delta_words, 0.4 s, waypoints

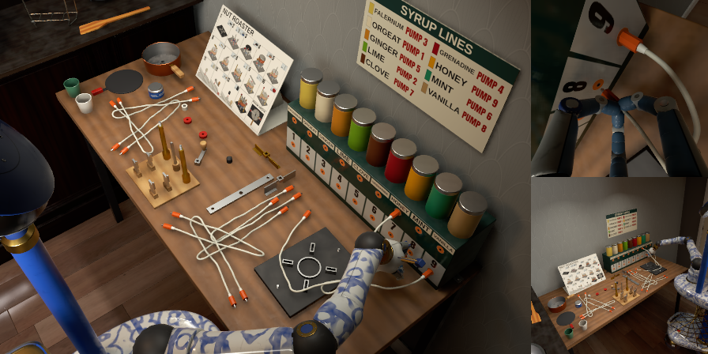R 366 1270 780, 47 82 34, -65 58 -49, 1, tips 0 -7 130, 9 2 135, -9 3 135. Base. Camera 1324, 0 76 65, 100 0 0

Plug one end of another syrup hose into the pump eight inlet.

R right 0 close 1t500506497i481493485m518492486 B500500500
